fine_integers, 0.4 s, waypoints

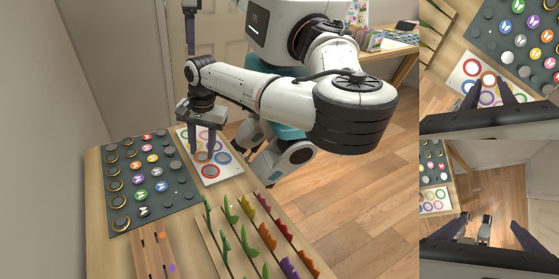R 348 -134 1030, 0 0 -100, 0 -100 0, 128. L 348 263 839, 0 0 -100, 88 -47 0, 45. Base. Camera 398 703 1285, -12 -74 -67, -99 14 2
34797,-13440,103021,-31393,6,-2,12800,34806,26259,83909,26929,16174,-40,4503,0,0,0

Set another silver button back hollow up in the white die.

34747,-13498,103066,-31390,11,3,12800,39636,27561,85497,26787,16354,-16,4503,51,-17,-7
